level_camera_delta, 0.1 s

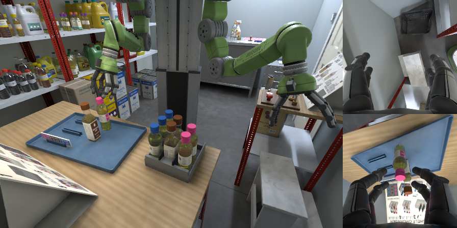R -293 295 661, -27 91 -33, 78 0 -63, 54, tips 18 -35 147, 18 35 147, -18 35 147, -18 -35 147. L 399 299 444, 19 91 -38, -68 40 61, 126, tips 18 74 147, 18 -74 147, -18 -74 147, -18 74 147. Base. Camera 472, 0 52 86, 100 1 0

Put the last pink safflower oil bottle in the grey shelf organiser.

R500507499500500500494t500505500i500495500m500495500r500505500 L500500500 B500500500
